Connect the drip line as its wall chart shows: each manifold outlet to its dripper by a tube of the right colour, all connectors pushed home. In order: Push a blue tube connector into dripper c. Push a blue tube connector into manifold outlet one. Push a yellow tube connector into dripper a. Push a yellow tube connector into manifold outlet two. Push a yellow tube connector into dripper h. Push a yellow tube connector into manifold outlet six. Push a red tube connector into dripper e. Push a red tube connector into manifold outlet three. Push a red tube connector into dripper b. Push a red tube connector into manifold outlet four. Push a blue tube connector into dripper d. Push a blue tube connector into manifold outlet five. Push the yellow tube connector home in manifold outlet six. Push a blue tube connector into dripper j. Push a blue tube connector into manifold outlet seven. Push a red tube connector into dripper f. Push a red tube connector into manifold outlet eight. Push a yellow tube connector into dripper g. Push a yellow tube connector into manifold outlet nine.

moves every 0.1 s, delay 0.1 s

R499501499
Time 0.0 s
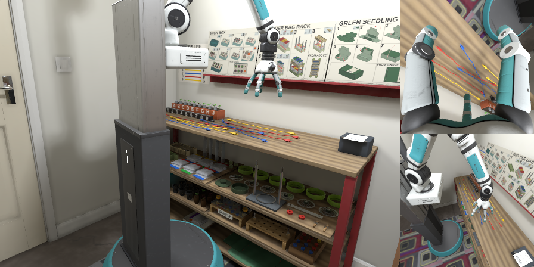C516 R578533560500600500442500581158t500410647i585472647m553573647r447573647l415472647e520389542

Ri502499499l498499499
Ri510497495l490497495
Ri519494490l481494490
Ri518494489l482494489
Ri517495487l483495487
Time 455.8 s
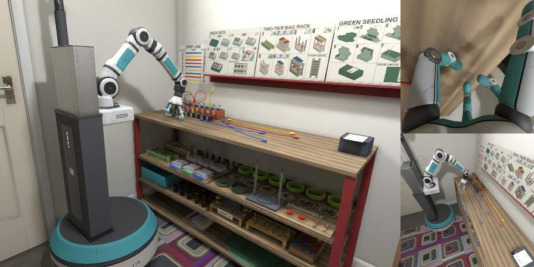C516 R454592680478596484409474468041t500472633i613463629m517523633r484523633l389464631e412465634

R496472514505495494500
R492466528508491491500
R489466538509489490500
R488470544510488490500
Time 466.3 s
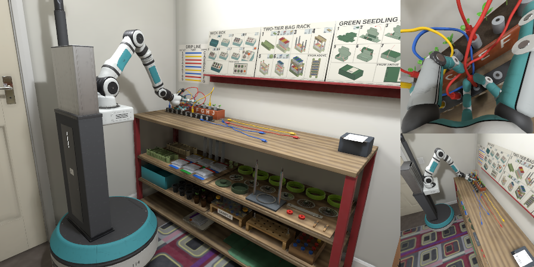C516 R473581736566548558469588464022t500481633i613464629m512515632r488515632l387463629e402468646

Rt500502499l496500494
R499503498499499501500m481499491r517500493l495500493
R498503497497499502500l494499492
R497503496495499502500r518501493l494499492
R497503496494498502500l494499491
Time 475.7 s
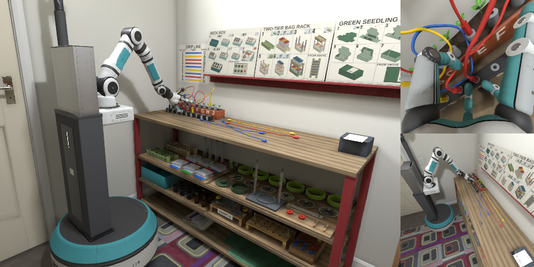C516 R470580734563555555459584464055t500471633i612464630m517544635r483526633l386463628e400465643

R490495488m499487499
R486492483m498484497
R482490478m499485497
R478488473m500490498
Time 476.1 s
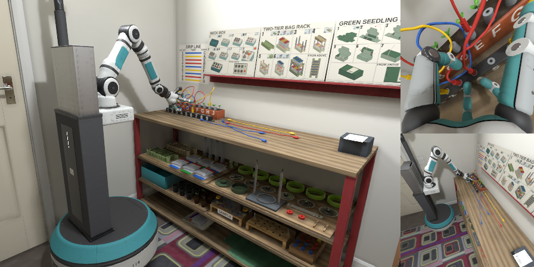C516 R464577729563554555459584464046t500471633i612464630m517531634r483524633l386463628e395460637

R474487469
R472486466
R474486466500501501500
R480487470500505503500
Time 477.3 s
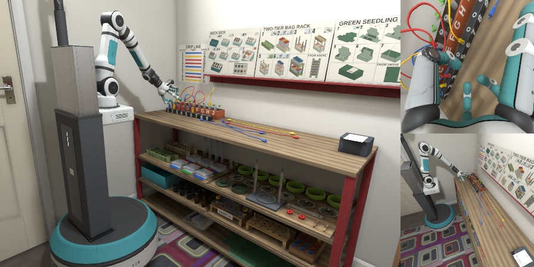C516 R457564700565573523426567497041t500471633i611464631m516523633r483523633l387463629e384450617

R522501490499523514500t500501500
R520501491499522515500i503499497m501501500
R519502491498521517500
R518502492499519519500
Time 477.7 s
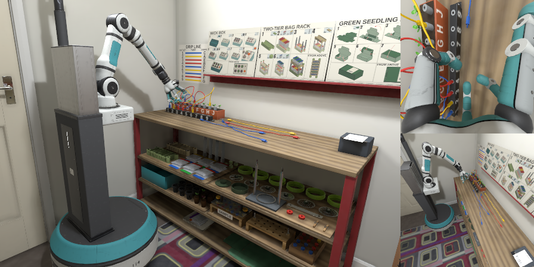C516 R466565696551586502416549523040t500472633i611464631m516522633r483522633l387463629e391453623

R517503493500517520500
R516503494501516521500
R515504494502514522500
R514504494504512523500
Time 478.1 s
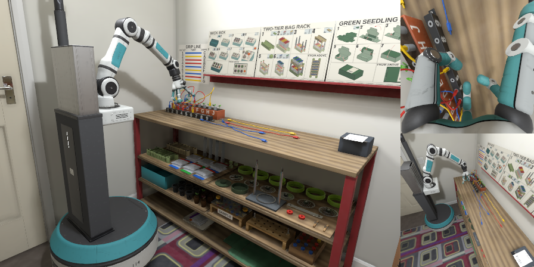C516 R473566693522597494414522545040t500472633i612464630m517523633r483522633l387463629e402458628

R512504494506510524500
R510505495507508523500
R508505496508507521500
R505504497507505515500
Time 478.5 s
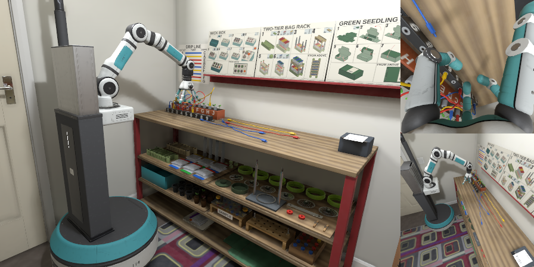C516 R476568692487599502419488558040t500472633i612464630m517523633r483522633l387463629e415465629

R503503498504503510500
R501502498502501505500
hold
hold
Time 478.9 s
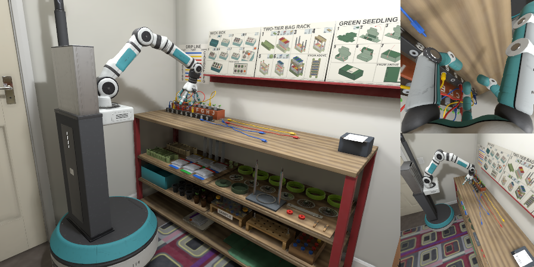C516 R477569691475596509424474560040t500472633i612464630m517523633r483522633l387463629e419467629

R500500499
hold
R501503495
R503507490
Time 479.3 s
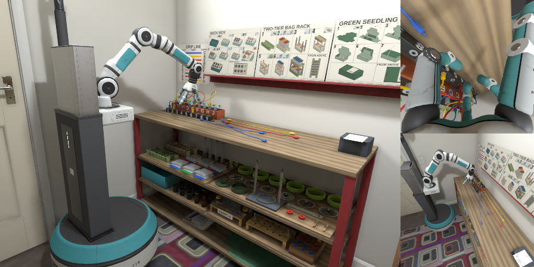C516 R477569691475596509424475560040t500472633i612464630m517523633r483522633l387463629e419467629

R506512483
R508516476
R510520470
R511521467500499501500
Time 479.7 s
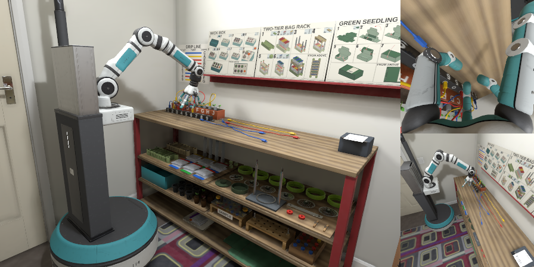C516 R480575681475596509424474559040t500472633i612464630m517523633r483522633l387463629e421467626

R511522467
R510522468
R509522473l500500499
R507521479
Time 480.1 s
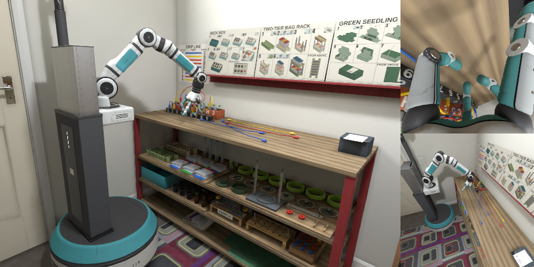C516 R484585669474596509423474558040t500472633i612464630m517523633r483522633l387464629e426470623

R505520487
R503518494
R502515498l498497496
R502511499l498497496
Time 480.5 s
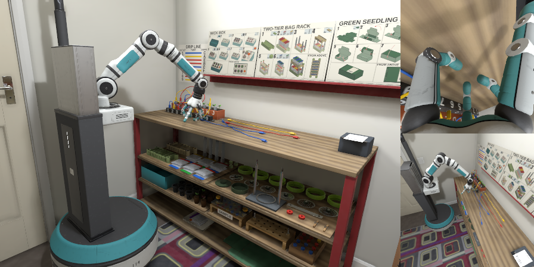C516 R486592666474596509423474558040t500472633i612464630m517523633r483522633l390466632e429472623

R501507499l497496495
R500504499l499497497
Rl499497497
Rl499497496
Rl498496495
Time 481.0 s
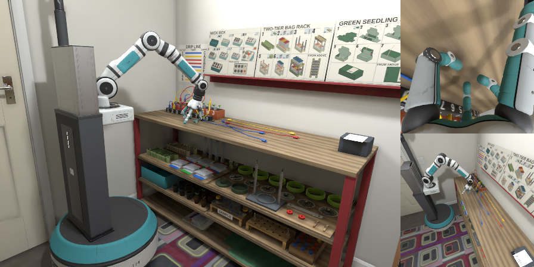C516 R486594666474596509423474558040t500472633i612464630m517523633r483522633l390465632e430473623

Rl497496494
Rl496496493
R498501496l495496492
R495501492l494496491
R490501487l492496488
R486501481l493496488
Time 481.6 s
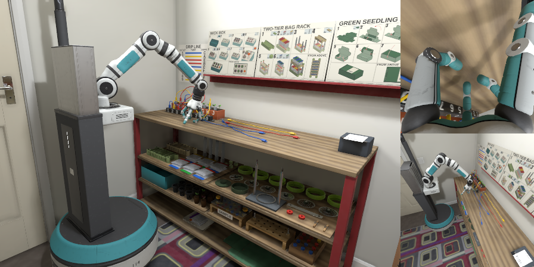C516 R484594664474596509423474558040t500472633i612464630m517523633r483522633l386463628e428471622

R483500477l494496489
R481501475l496496492
R479501474l498497494
R480501474l501496497
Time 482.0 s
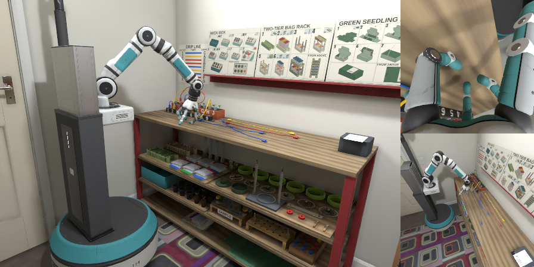C516 R476594656475596509422474557040t500472633i612464630m517523633r483522633l378462619e423465617

R482500475500502501500l503495499
R484497476l505494501
R491489484499504499500l506493502
R499480494498504496500l508491503
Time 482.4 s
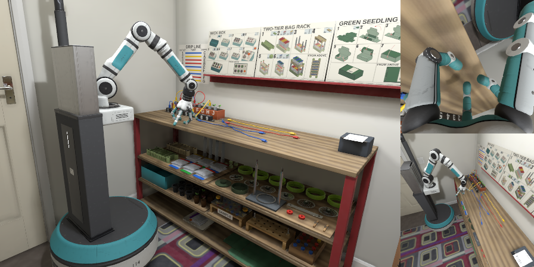C516 R469591649476597508420476555040t500472633i612464630m517523633r483522633l376465618e416460614

R509471507498505492500l509490504
R519466520498505488500l510491504
R525466529497504487500l508493503
R527471533497503488500l505495500
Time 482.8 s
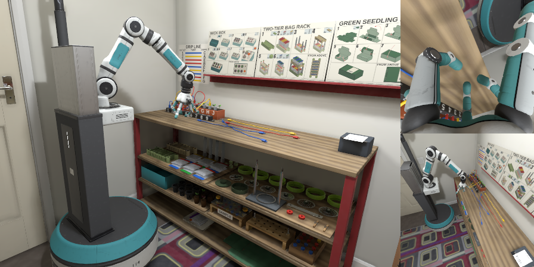C516 R475579655490599503417490556040t500472633i612464630m517523633r483522633l384459625e408456614

R523480529497502491500l501498498
R516489520497502494500l497500495
R509495511l497505499
Rl498507500
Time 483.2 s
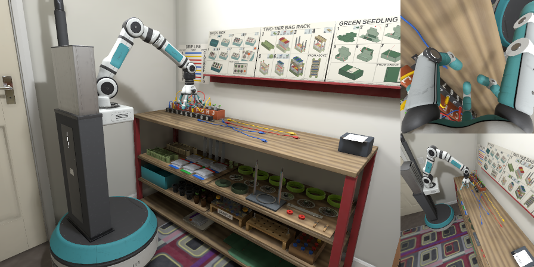C516 R484571665502600498418503558040t500472633i612464630m517523633r483522633l389456629e409458618

hold
hold
R501501499500500500500l497500498
Rl498500498
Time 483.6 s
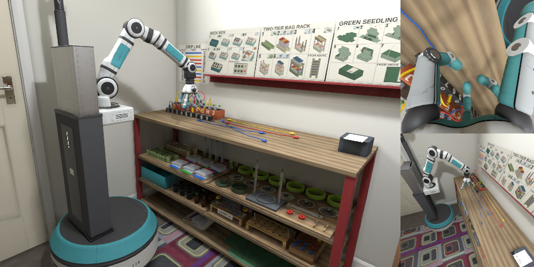C516 R484571666502600498418503558040t500472633i612464630m517523633r483522633l391464633e409458619

Rl496499496
hold
Rl498500498
hold
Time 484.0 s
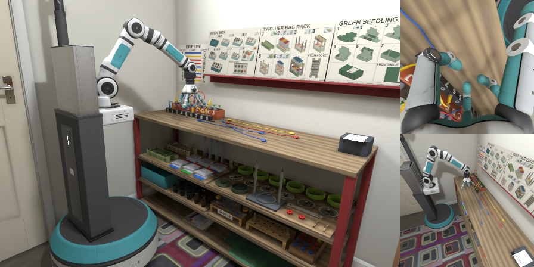C516 R484571666502600498418503558040t500472633i612464630m517523633r483522633l388463629e409458619

hold
hold
hold
R497502493501501503500
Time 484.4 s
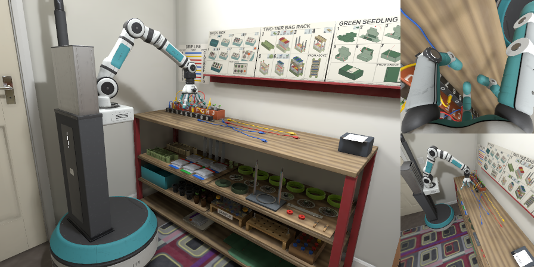C516 R484571666502600498418503558040t500472633i612464630m517523633r483522633l387464629e409458619

R493504487503501508500
R489508480505501513500
R486512475506502516500
R488518479505502515500
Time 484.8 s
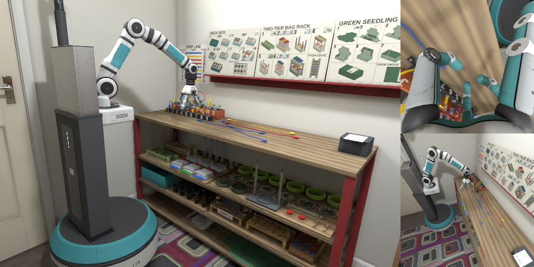C516 R480573660488599503420489559040t500472633i612464630m517523633r483522633l387464629e412459616

R492523486504501512500
R499527495502501507500
R504527503
R508522509
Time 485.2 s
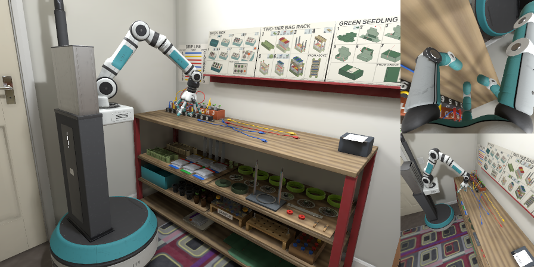C516 R477583656474596508424474560040t500472633i612464630m517523633r483522633l387464629e420464617

R511516511
R512511512
R511510511
R508510507
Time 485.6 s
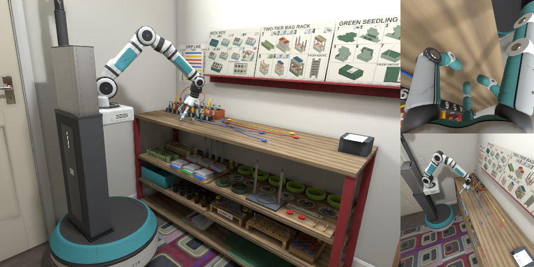C516 R482589661474596508424474560040t500472633i612464630m517523633r483522633l387464629e426469621

R504510503
R502508501
R500506499
R497503494
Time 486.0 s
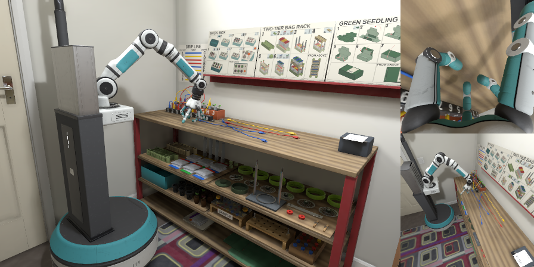C516 R484593663474596508424475560040t500472633i612464630m517523633r483522633l387464629e428471622

R494501490
R491500486
R488501483
R487500481
